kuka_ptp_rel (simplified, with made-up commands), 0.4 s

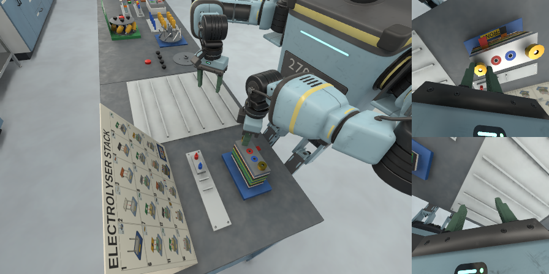R joints 99 49 -81 123 90 -96 37, 381 -198 184, 1 1 -100, 60 -80 0, 65. L joints 110 23 -102 113 92 -79 -133, 376 53 135, 0 0 -100, 67 74 0, 25. Torso joints 494. Base. Camera 713 333 619, -35 -54 -76, -88 48 6

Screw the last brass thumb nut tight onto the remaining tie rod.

L: PTP_REL {A1 0.35, A2 0.05, A3 -0.30, A4 0.11, A5 0.13, A6 0.28, A7 2.41}
L: GRIP(40.3)
